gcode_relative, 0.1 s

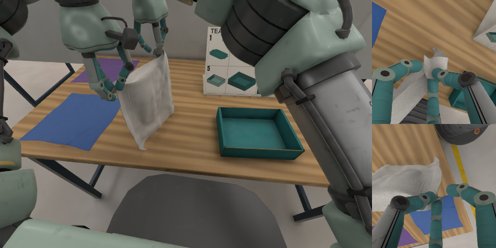R 359 213 1083, 1 1 -100, -61 79 0, 16, tips 0 -6 145, 26 15 146, -7 9 146. L 577 176 1081, 19 0 -98, 86 -49 17, 15, tips 0 5 144, 25 -15 146, -9 -8 145. Base. Head 9 49. Camera 103 14 1278, 65 10 -75, 15 -99 0

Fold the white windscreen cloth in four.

T1 G91 G1 X0.1 Y-1.0 Z-0.5 A0.0 B0.0 C0.0 S1.1
T2 G91 G1 X0.1 Y2.6 Z5.0 A0.0 B0.0 C0.0 S0.1
